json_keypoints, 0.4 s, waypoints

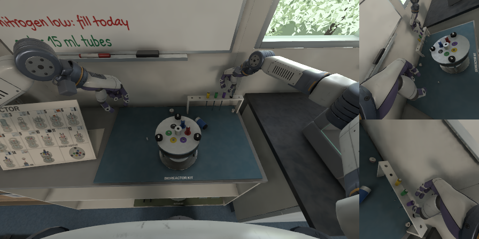R 731 -253 979, 0 0 -100, 86 51 1, 28, tips 15 25 124, 24 68 125, 6 69 125, -10 41 66, -21 40 60. L 473 215 1096, 0 0 -100, -65 76 0, 22, tips 15 -21 125, 15 -73 126, 6 -43 74, -10 -40 66, -21 -39 60. Base. Head 0 50. Camera 127 0 1435, 64 0 -77, 0 -100 0
{"right": {"points": [731.1, -253.2, 1098.9, 710.7, -265.0, 978.8, 752.2, -240.3, 979.0], "thumb": [14.6, 25.1, 124.2], "index": [23.7, 68.1, 125.1], "middle": [6.3, 68.5, 125.3], "ring": [-9.7, 40.7, 66.4], "little": [-21.0, 39.5, 59.5]}, "left": {"points": [472.5, 215.4, 1215.8, 459.4, 231.3, 1095.8, 486.4, 199.5, 1095.9], "thumb": [15.0, -21.3, 124.5], "index": [14.8, -72.9, 125.6], "middle": [6.5, -43.3, 73.7], "ring": [-9.9, -40.0, 66.0], "little": [-21.2, -38.7, 60.0]}, "base": [0.0, 0.0, 0.000], "head": [-0.001, 0.874]}

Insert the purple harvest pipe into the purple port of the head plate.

{"right": {"points": [729.2, -252.3, 1062.6, 710.1, -265.1, 942.5, 751.3, -240.6, 942.8], "thumb": [14.8, 25.0, 124.2], "index": [23.7, 68.2, 125.1], "middle": [6.3, 68.6, 125.2], "ring": [-9.8, 40.7, 65.9], "little": [-21.3, 39.7, 59.0]}, "left": {"points": [472.8, 215.6, 1215.6, 459.6, 231.4, 1095.6, 486.5, 199.7, 1095.7], "thumb": [14.9, -21.2, 124.5], "index": [14.7, -72.5, 125.6], "middle": [6.4, -43.7, 73.6], "ring": [-9.9, -40.1, 66.2], "little": [-20.9, -38.6, 59.9]}, "base": [0.0, 0.1, 0.000]}
